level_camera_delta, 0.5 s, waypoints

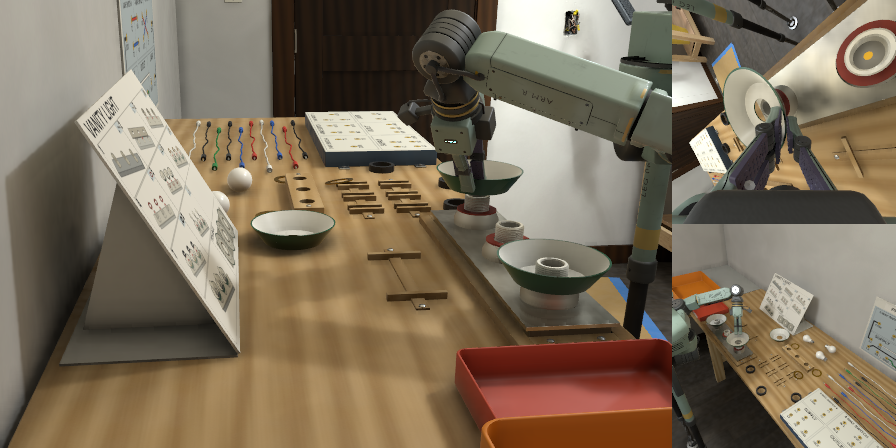R 201 287 1102, 25 82 51, -34 57 -75, 5. Base. Camera 1253, 0 31 95, 100 -1 0

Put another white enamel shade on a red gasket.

R498526502500499500495 B500500500
